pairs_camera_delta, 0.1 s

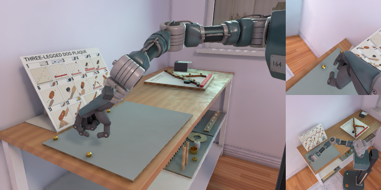R -143 126 626, 1 95 31, -98 -5 19, 12, tips 18 28 107, 18 66 108, 6 43 74, -10 40 66, -21 39 59. Base. Camera 368, 0 -95 -31

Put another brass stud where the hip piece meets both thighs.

position x=-12 y=+26 z=-10 rotation rx=-0.2 ry=+0.9 rz=+1.1 grip=+1 thumb thumb_x=+0 thumb_y=+0 thumb_z=+0 index index_x=+0 index_y=+0 index_z=+0 middle middle_x=+0 middle_y=+0 middle_z=+0 ring ring_x=+0 ring_y=+0 ring_z=-1 little little_x=+0 little_y=+0 little_z=+0 | base forward=+0 left=+0 turn_left=+0.0
